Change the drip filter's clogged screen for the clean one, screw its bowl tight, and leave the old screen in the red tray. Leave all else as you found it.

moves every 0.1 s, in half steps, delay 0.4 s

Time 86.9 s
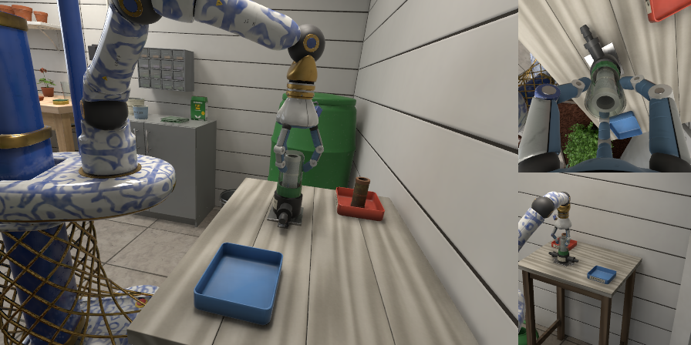C519 R523542401500600500527500404047t500469646i528517646m473515646e443465396

R502496499500576500500
R500496500499556498500
R502496499500544500500
R502496499498542501500m531477480
R500496497498542501500e501498504
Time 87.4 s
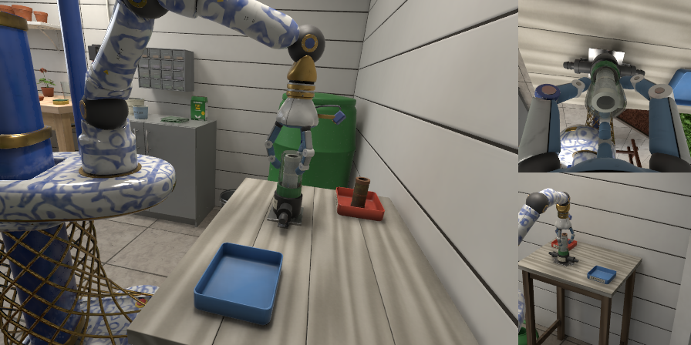C519 R523543401500600500437500423047t500470646i529516646m474516646e444461402

R500496497500540500500i463481479m529475480
R501496494500532500500i460484479m526473481
R502496496500522500500i459487479m524470480
R502496496500518500500i459489480m524468480
R501496494500518500500t500530486i458491480m523467480
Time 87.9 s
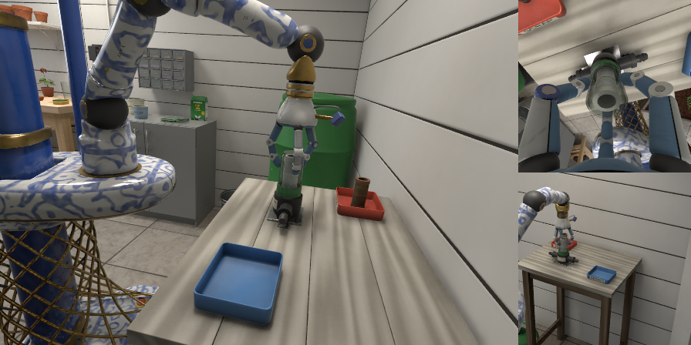C519 R523543402500600500412500452047t500469646i533512646m479519645e444460405

R500500500500498500500t500529486i458493480m522465479
hold
Ri458495480m522463478
hold
Ri458496481m522462478
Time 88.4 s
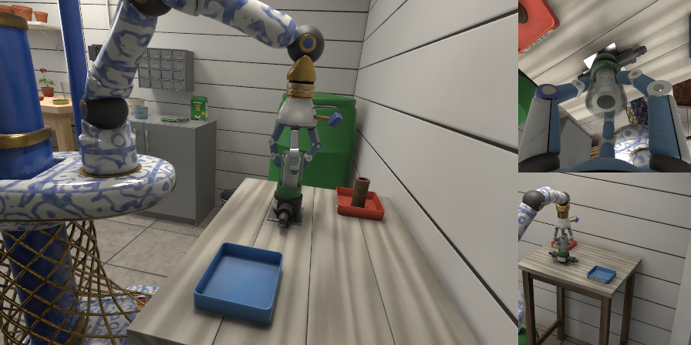C519 R523543402500600501406500466047t500470646i533508646m480522645e444459406

Rt500523491i466493486m519470484
Rt500508498i489497498m508492497
R500500500500504500500t500499500i501500500m500501500
Rt500499500i501501500m499500500
Rt500498500i500501500m498500500
R500500500t500498500i500502500m498500500
R500498500t500494500i503505500m492501500
R500492500t500488500i509510500m485504500
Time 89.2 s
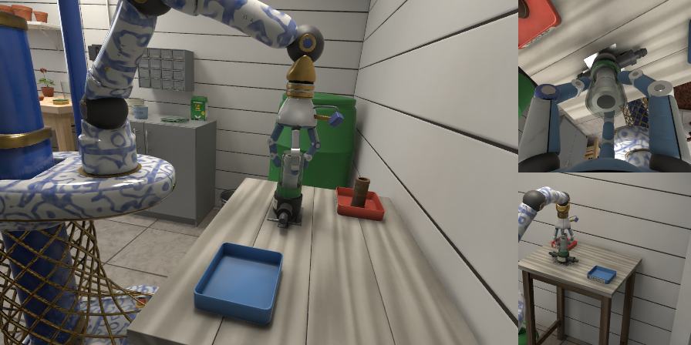C519 R523543402501600500408501462050t500468646i535510646m478523646e444459406

R500484500t500484500i512514500m482503501
R498470501t500483500i513514500m481505500
R498456501t500482500i514512500m482506500
R494444502499498496500t500486500m487505500
R488438504496494491500t500492500i505504500m492503500
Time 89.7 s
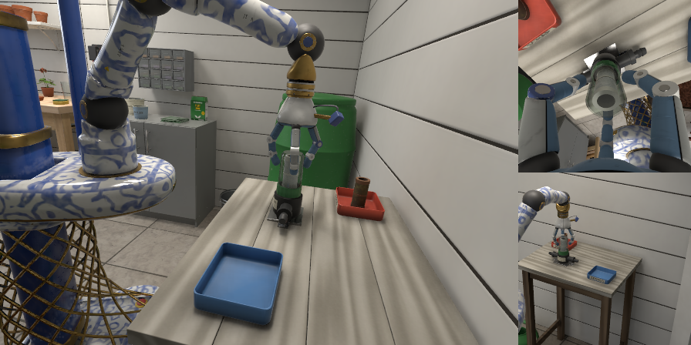C519 R523542402500600501407501463067t500459646i540517646m468525646e444459406

R479434505494490485500
R473436507492488479500i500501500e428454527
R469438508490486475500
R466440508490484475500
R470446510491484477500
